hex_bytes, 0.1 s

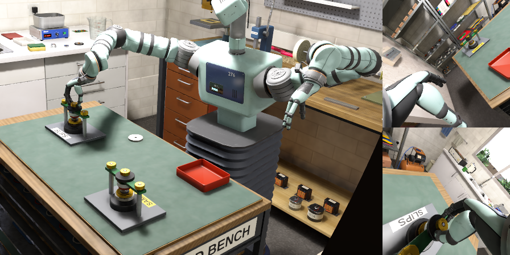R -389 631 1616, 0 100 -1, -86 1 52, 28, tips 13 20 104, 20 60 105, 5 60 105. L 333 486 1224, 0 100 0, 65 0 76, 81, tips 13 10 103, 18 -89 104, 3 -90 105. Camera 767, 3 40 92, 100 -7 0

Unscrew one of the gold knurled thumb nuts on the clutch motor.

8047FF7FC8048037E4BB88008008008007EF8008007F0800800800800800800800000800800800800800800800800800
